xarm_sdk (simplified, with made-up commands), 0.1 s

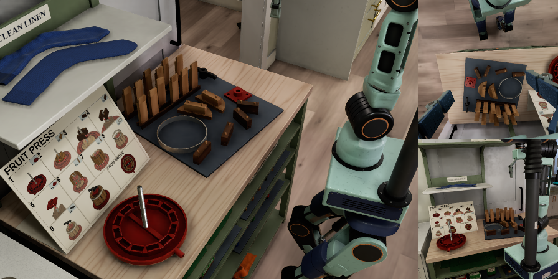R 328 -133 501, 0 0 -100, 0 100 0, 138. Base. Camera 140 1070 1108, 23 -69 -68, -95 -31 0
arm.set_servo_cartesian([328.1, -132.8, 501.1, -180.0, 0.0, -180.0])
arm.set_gripper_position(850)
base.move(0.0, 0.0, 0.0)

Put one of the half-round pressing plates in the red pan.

arm.set_servo_cartesian([327.9, -132.8, 501.2, -180.0, 0.0, -180.0])
base.move(10.9, -15.7, 1.0)
